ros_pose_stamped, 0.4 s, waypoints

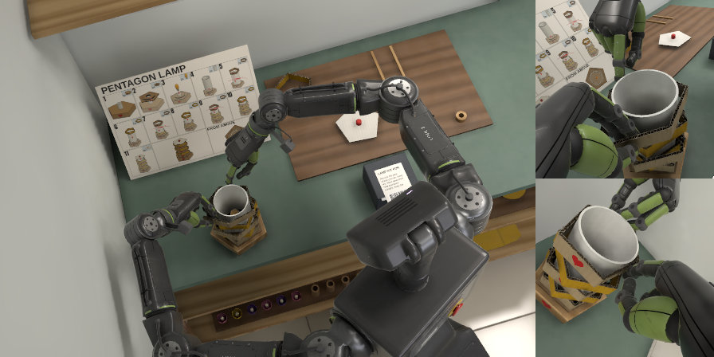R 555 -33 166, 1 -1 -100, 28 96 -1, 0, tips 33 78 95, 29 110 121, 6 40 65, -10 38 59, -22 38 54. L 525 129 168, -33 -30 -89, -51 86 -10, 0, tips 15 -38 124, 24 -52 125, 6 -52 125, -10 -43 56, -22 -41 51. Base. Camera -182 429 1740, 38 -27 -88, -71 -70 -9
right_pose: {position: {x: 0.5554, y: -0.0329, z: 0.1655}, orientation: {x: 0.140, y: 0.990, z: -0.005, w: 0.003}}
right_gripper: {position: 0.0000}
right_thumb: {thumb_x: 0.0329, thumb_y: 0.0780, thumb_z: 0.0948}
right_index: {index_x: 0.0290, index_y: 0.1096, index_z: 0.1214}
right_middle: {middle_x: 0.0055, middle_y: 0.0397, middle_z: 0.0645}
right_ring: {ring_x: -0.0100, ring_y: 0.0378, ring_z: 0.0589}
right_little: {little_x: -0.0219, little_y: 0.0379, little_z: 0.0541}
left_pose: {position: {x: 0.5250, y: 0.1287, z: 0.1679}, orientation: {x: 0.247, y: -0.941, z: 0.106, w: 0.205}}
left_gripper: {position: 0.0000}
left_thumb: {thumb_x: 0.0150, thumb_y: -0.0375, thumb_z: 0.1236}
left_index: {index_x: 0.0238, index_y: -0.0517, index_z: 0.1253}
left_middle: {middle_x: 0.0058, middle_y: -0.0524, middle_z: 0.1249}
left_ring: {ring_x: -0.0099, ring_y: -0.0433, ring_z: 0.0558}
left_little: {little_x: -0.0217, little_y: -0.0413, little_z: 0.0512}
base: {forward: 0.0000, left: 0.0000, turn_left: 0.000}

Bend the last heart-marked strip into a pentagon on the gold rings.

right_pose: {position: {x: 0.5547, y: -0.0318, z: 0.1573}, orientation: {x: 0.140, y: 0.990, z: -0.004, w: 0.003}}
right_thumb: {thumb_x: 0.0332, thumb_y: 0.0784, thumb_z: 0.0946}
right_index: {index_x: 0.0291, index_y: 0.1101, index_z: 0.1208}
right_middle: {middle_x: 0.0056, middle_y: 0.0397, middle_z: 0.0644}
right_ring: {ring_x: -0.0101, ring_y: 0.0380, ring_z: 0.0594}
right_little: {little_x: -0.0217, little_y: 0.0380, little_z: 0.0540}
left_pose: {position: {x: 0.5254, y: 0.1286, z: 0.1592}, orientation: {x: 0.247, y: -0.941, z: 0.105, w: 0.205}}
left_thumb: {thumb_x: 0.0161, thumb_y: -0.0500, thumb_z: 0.1188}
left_index: {index_x: 0.0220, index_y: -0.0448, index_z: 0.1225}
left_middle: {middle_x: 0.0055, middle_y: -0.0472, middle_z: 0.1225}
left_ring: {ring_x: -0.0103, ring_y: -0.0427, ring_z: 0.0559}
left_little: {little_x: -0.0210, little_y: -0.0407, little_z: 0.0517}
base: {forward: 0.0000, left: 0.0001, turn_left: 0.000}
